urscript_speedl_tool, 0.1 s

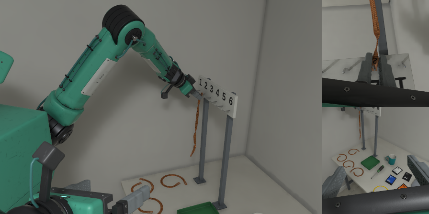R -80 317 390, 44 30 85, 90 -21 -39, 110. L 169 455 1207, 68 65 34, -26 -23 94, 12. Camera 1708, 0 39 92, 100 -1 0

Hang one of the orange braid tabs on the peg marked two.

speedl(in_tool([0.000, 0.000, 0.000, 0.00, 0.00, 0.00]), a=5) # right
rq_move(0) # right
speedl(in_tool([0.000, 0.000, 0.000, 0.00, 0.00, 0.00]), a=5) # left
rq_move(255) # left
